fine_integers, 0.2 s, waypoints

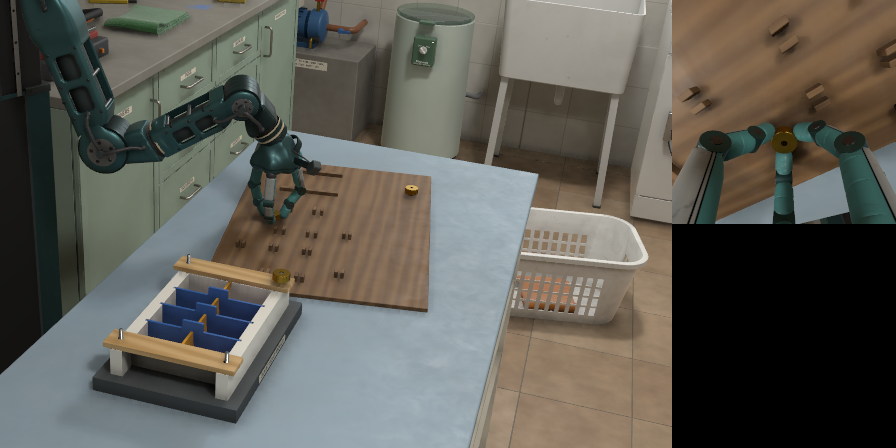R 393 269 25, 0 -1 -100, -50 -86 1, 24, tips 0 -20 153, 18 10 153, -17 10 152. Base. Camera 1449 -982 800, -53 73 -44, 79 61 8
39278,26910,2457,30266,-8185,-19,2354,0,-1982,15267,1751,1011,15284,-1747,1009,15249,0,0,0

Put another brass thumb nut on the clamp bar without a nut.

39279,26906,2432,30268,-8185,-18,531,0,-382,14367,-349,-189,13984,153,-91,14049,3,0,2
